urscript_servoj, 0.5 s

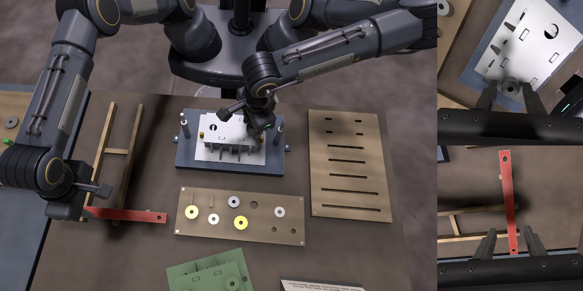R joints 3 52 -1 40 -19 86 -93, 641 -299 148, 1 0 -100, 100 0 1, 46. L joints 15 47 62 107 -57 77 12, 396 54 100, 0 1 -100, -86 -50 0, 44. Torso joints 484. Base. Camera 765 11 801, -40 -5 -91, -10 100 -2
servoj([0.0483, 0.9041, -0.0162, 0.7020, -0.3367, 1.5074, -1.6153]) # right
rq_move(149) # right
servoj([0.2660, 0.8125, 1.0873, 1.8705, -0.9886, 1.3523, 0.2042]) # left
rq_move(154) # left
set_torso([0.484])
set_base([0.000, 0.000, 0.0000])

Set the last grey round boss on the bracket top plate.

servoj([0.0480, 0.9041, -0.0162, 0.7001, -0.3367, 1.5094, -1.6156]) # right
servoj([0.2636, 0.7823, 1.1335, 1.8226, -0.9422, 1.4188, 0.1931]) # left
rq_move(147) # left
set_base([0.000, 0.000, 0.0002])
